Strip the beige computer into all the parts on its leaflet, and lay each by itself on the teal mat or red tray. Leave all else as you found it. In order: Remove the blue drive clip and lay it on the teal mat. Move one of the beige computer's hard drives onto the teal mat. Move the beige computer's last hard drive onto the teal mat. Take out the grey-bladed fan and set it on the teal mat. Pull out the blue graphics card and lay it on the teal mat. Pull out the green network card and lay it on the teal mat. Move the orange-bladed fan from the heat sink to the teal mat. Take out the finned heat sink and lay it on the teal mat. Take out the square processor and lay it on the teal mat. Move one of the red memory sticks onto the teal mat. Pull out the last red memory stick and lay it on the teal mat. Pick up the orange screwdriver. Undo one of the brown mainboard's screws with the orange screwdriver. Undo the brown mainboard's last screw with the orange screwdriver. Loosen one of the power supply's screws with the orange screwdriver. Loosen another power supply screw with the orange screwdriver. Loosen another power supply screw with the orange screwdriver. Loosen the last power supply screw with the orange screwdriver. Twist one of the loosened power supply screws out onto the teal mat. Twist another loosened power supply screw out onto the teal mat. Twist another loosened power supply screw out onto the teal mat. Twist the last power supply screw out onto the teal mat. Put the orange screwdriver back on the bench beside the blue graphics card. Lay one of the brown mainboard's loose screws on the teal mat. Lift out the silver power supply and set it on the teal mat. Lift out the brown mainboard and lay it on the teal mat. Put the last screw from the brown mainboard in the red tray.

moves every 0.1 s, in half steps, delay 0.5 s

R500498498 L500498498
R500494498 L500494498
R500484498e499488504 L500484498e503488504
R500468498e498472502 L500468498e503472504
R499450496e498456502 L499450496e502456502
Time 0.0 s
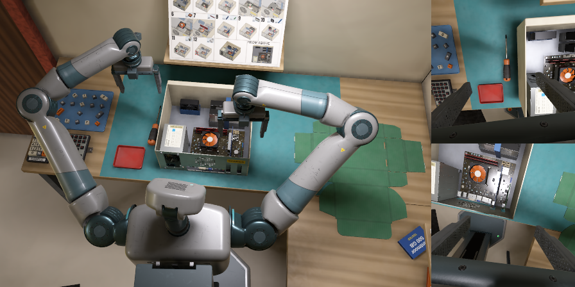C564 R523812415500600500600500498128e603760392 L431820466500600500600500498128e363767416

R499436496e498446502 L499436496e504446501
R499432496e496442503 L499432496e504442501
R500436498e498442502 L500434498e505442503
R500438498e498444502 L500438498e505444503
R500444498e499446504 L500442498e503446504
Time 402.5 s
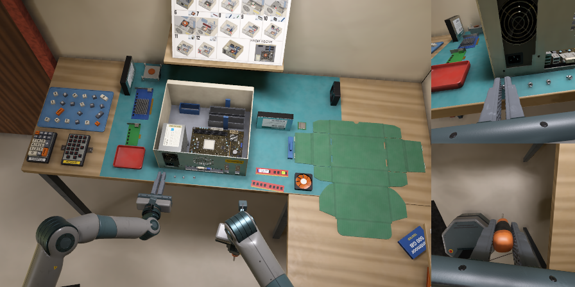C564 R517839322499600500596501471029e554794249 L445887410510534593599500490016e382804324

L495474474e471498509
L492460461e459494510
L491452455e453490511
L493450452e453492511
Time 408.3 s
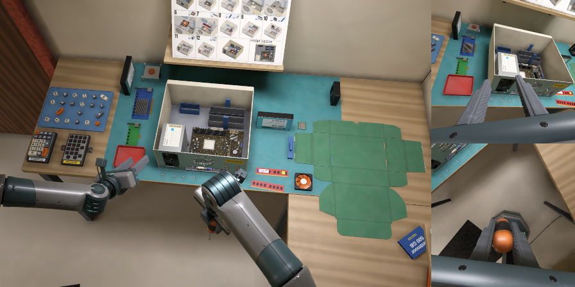C564 R498781327492600499560504420029e549726256 L435815391531565570591459497050e338736328

R384542526477606514500e450492561 L431496431405476457500
R386542526477606514500 L435492432403478460500
R386540524475604515500 L437490434402484464500
R386540526473604515500e438492563 L439488436400488466500
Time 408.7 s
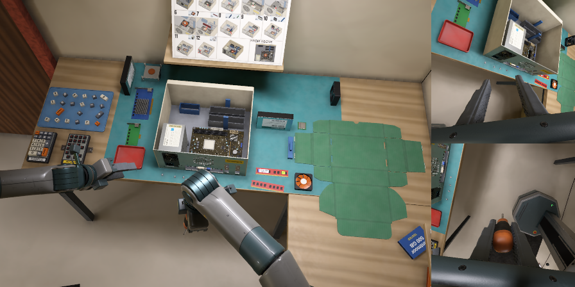C564 R481789331484599500506501400029e543724264 L426816382547579538575441529050e317741326

R386540526469604515500e436496565 L439486438399494472500
R386540526467604513500e430494563 L444486441399498476500
R388542525465602514500 L451484449406504481500
R388540525465602514500e426502564 L457484456418506486500
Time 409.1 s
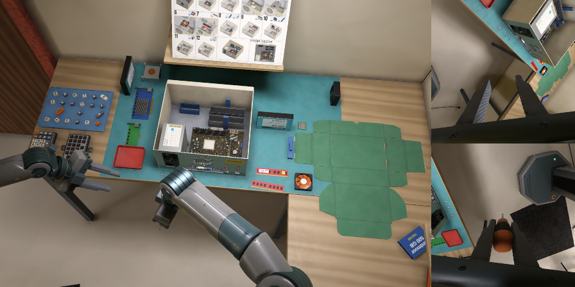C564 R463796336477597499451487414029e535721273 L415816372563578506555451567050e300755325

R388540525463602514500e424504562 L471486469443506492500
R390540523463600514500 L484492482
R400536522463590512500
R415530519469576509500
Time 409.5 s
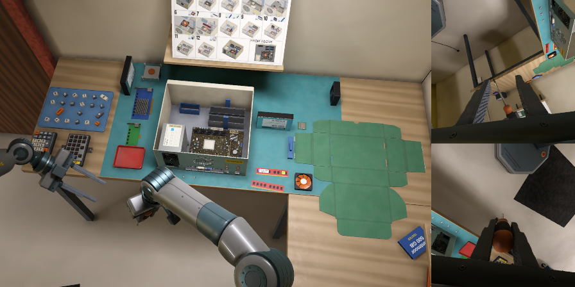C564 R445802340469595499414472457029e525719283 L405815363574561472545486588050e292770324

R443518514479552506500
R470510505
R490502501
R500498498498504502500
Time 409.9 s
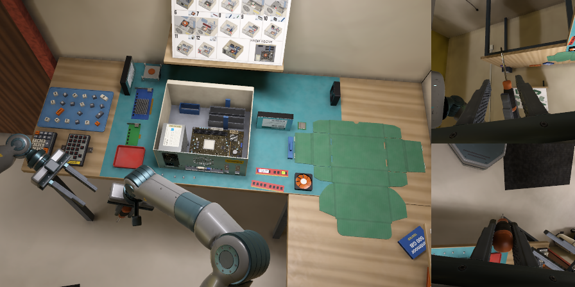C564 R427809345462593499408463514029e513718291 L400813358577542451547515587050e293778325

hold
hold
R500498498
hold
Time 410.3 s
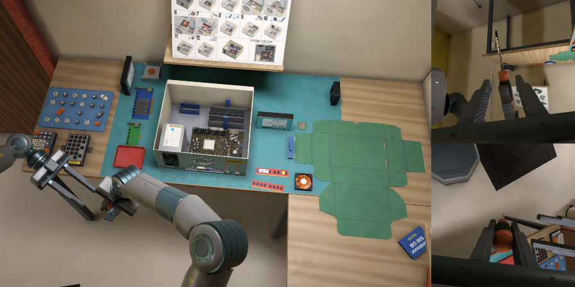C564 R416814347458591499421464549029e503717296 L399813357576541450548516586050e293779325

L504498496
R500498496 L506498495
hold
hold
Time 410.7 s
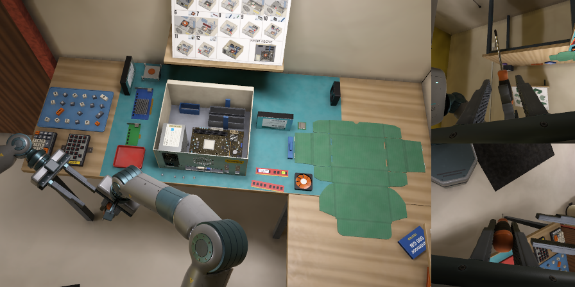C564 R416814347458591499422464551029e503717296 L400813357576541450548516586050e293779325

R500498498
hold
hold
hold
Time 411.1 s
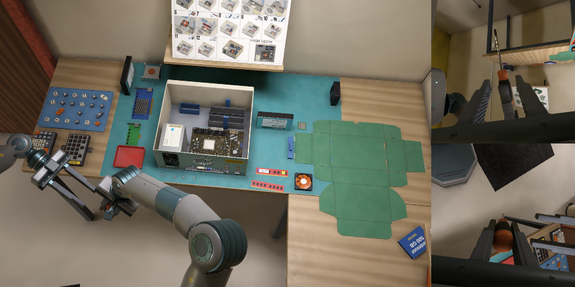C564 R415814347458591499422464551029e503717296 L400813357576541450548516586050e294779325

R504498498502500500500 L524510481
L547520467
R506500497 L564530455
L568530453
L560528458500500502500
L551524465
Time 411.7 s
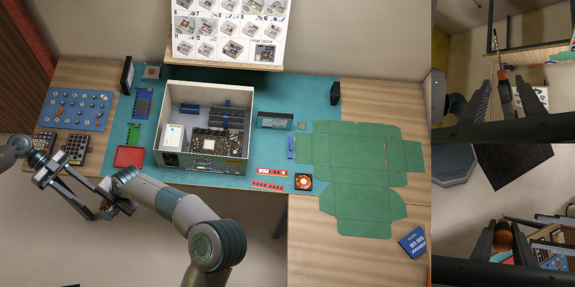C564 R415814347458591499422464551029e503717297 L400813357576541450548516586050e294779325

L534514474
hold
hold
hold
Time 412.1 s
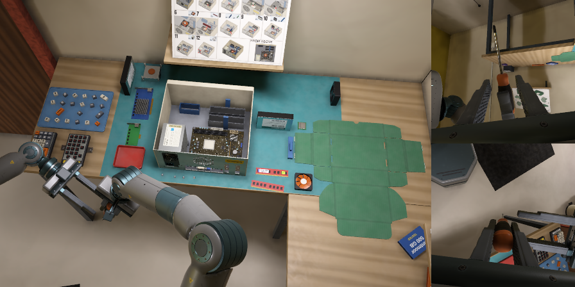C564 R416814348458591500422464550029e503717296 L409817351576541450548516586050e295781326

hold
hold
hold
hold
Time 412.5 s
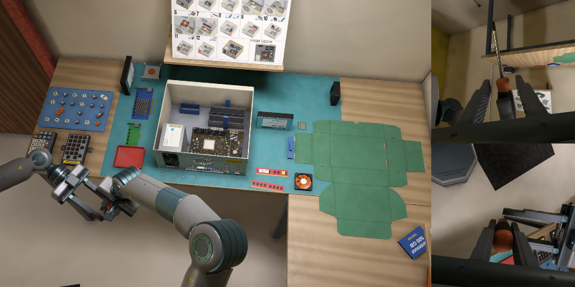C564 R416814348458591500422464550029e503717296 L414820348576542450548517586050e298782327

R502496496
hold
hold
L502498498500500500460
L502500498500500500460
L502500498500500500468
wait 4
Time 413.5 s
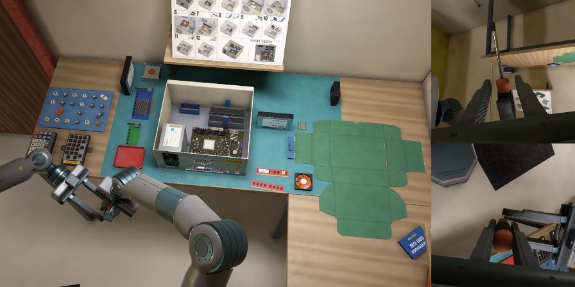C564 R416814347458591500422464550029e503717296 L414820347576542450548517586032e297782327

hold
R500498498500500500526
hold
R502498498
hold
R508486497
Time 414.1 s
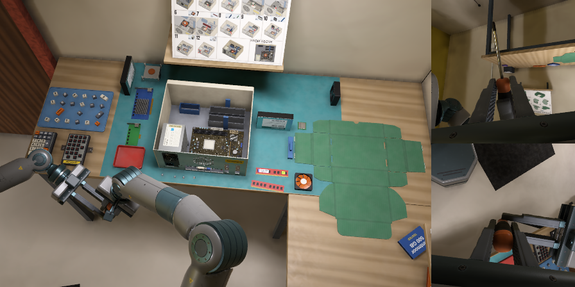C564 R416814347458591500422464550029e503717296 L415820347576541450548517586027e298783327

R518464496
R528438497
R538416498
R542410498 L502496496
R540414498e520492480 Le506496503
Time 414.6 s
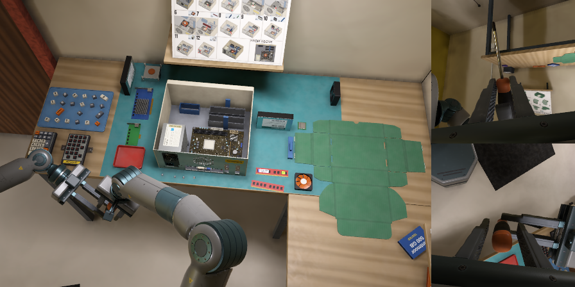C564 R416814347458591500422464550055e503717296 L415820348576542450548517586027e298783328

R532436497e518490478
hold
R508482495
hold
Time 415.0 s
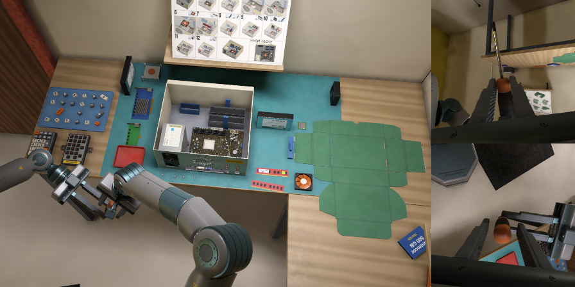C564 R419807348458591500422464550055e506715293 L415820348576541450548517586027e298782328

hold
R502496498
hold
R519504492502498496500e512510503 L481496494507502505500
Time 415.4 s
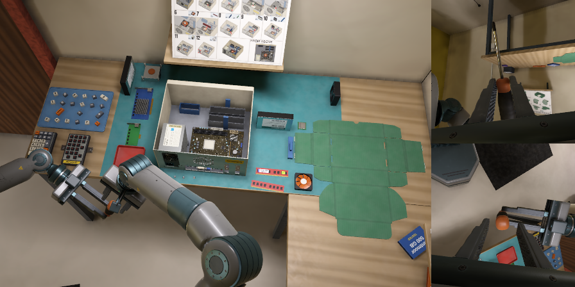C564 R425795348458591500422464550055e510712288 L415820347576542450548517586027e298782328

R550514481503496490500e534518495 L449496491522506516500
R587526467502492482500e557526486 L410492485537510528500
R618534454504490476500e574534476 L379490480550514541500
R635538448505488473500e586542471 L359486478555516549500
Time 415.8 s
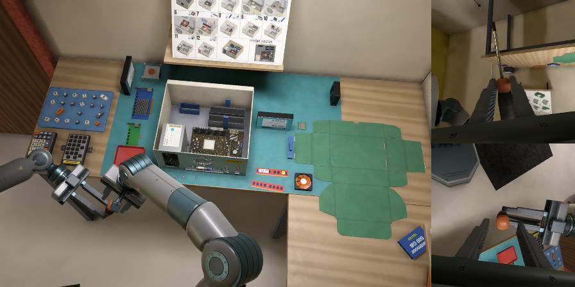C564 R425795347458591500422464551055e510712287 L415820347576542450548517586027e298782328

R643540447505488471500e585540465 L349484479558520552500
R646542449505488469500e585548465 L345482481558522554500
R646542449503488470500e579546464 L341482482556526559500
R646542449503488468500e581556464 L339482482554526561500
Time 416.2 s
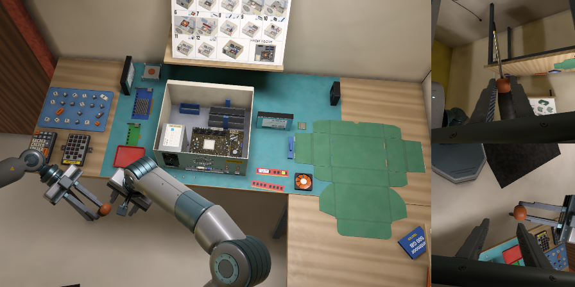C564 R433797345463593500418468548055e514713286 L406820346570554454549511587027e294776325

R646542449501486468500e576554460 L338478484550528561500
R640540450501488470500e574562460 L346476485546526560500
R624534455500490476500e566558461 L362476486540524554500
R595526464500492482500 L394480489531520543500
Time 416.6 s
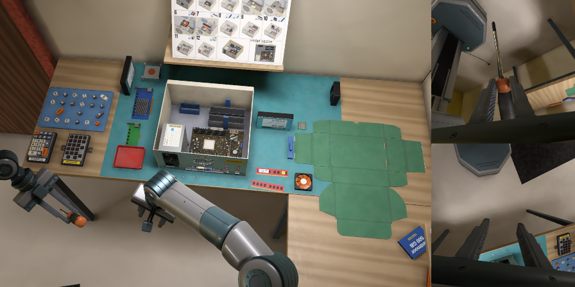C564 R455804337478597501411480542055e529719279 L383818343548582469557498582027e283759315

R558516478 L435486493
L468492497508506515500
R510502495500500496500
hold
